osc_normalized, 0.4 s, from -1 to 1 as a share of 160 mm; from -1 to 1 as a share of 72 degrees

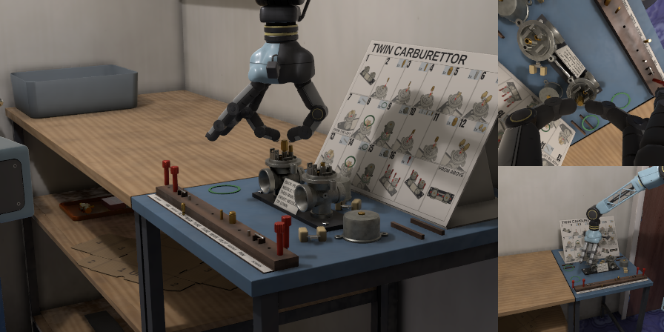R 771 166 917, 0 -1 -100, -60 80 -1, 12, tips 0 -19 158, 30 125 157, 0 16 160, -30 122 159. Base. Camera -172 -953 1232, 59 77 -24, 79 -62 -3

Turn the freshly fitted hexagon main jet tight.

[0.003, 0.001, -0.017, -0.001, 0.001, 0.225, 0.84, 0.000, 0.000, 0.000, 0.000, 0.000, 0.000, 0.000, 0.000, 0.000, 0.000, 0.000, 0.000, 0.000, 0.000, 0.000]
